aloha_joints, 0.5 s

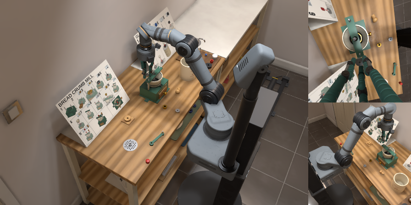R joints 49 -49 28 71 -30 97 -145, 565 -121 212, 0 -1 -100, -90 -43 0, 25. Torso joints 714. Base. Camera -157 994 1423, 35 -58 -74, -86 -52 0
[0.856, -0.858, 0.489, 1.234, -0.529, 1.701, -2.530, 0.20, 0.714, 0.000, 0.000, 0.000]

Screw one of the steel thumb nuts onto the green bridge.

[0.914, -0.897, 0.502, 1.305, -0.471, 1.587, -2.504, 0.12, 0.714, 0.000, 0.000, 0.000]
